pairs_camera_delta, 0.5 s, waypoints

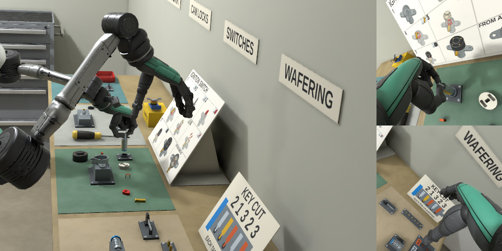R -63 -29 1375, -7 95 31, 90 -8 43, 96, tips 15 -12 123, 21 106 124, 4 106 125, -13 107 122, -28 104 102. L -208 39 2060, 2 92 38, -74 28 -62, 0, tips 18 -37 106, 19 -53 108, 6 -44 68, -10 -40 61, -21 -40 55. Base. Camera 762, 7 -95 -31

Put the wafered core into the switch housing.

R: position x=+0 y=+0 z=+0 | L: position x=-23 y=-14 z=-91 rotation rx=-1.0 ry=+11.7 rz=+4.5 thumb thumb_x=+1 thumb_y=-3 thumb_z=-1 index index_x=+0 index_y=+3 index_z=-2 middle middle_x=+0 middle_y=-1 middle_z=-4 ring ring_x=+0 ring_y=-1 ring_z=-3 little little_x=+0 little_y=-1 little_z=-3 | base forward=+0 left=+0 turn_left=+0.0
